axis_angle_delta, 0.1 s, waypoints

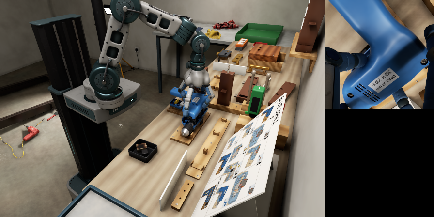R 480 183 113, 0 -2 -100, 99 14 0, 64, tips 0 -40 156, 100 0 154, 0 43 158, -100 0 155. Base. Camera 884 -538 624, -53 65 -55, 79 61 -3

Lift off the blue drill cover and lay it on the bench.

position: 0.0 0.0 0.2; rotation: -0.10 -0.07 -0.99 0.6; gripper: 5.1; thumb: 0.0 4.1 -2.3; index: -0.2 0.0 0.1; middle: 0.0 -6.0 -4.2; ring: 0.1 0.0 0.1
base: -0.1 0.0 0.0
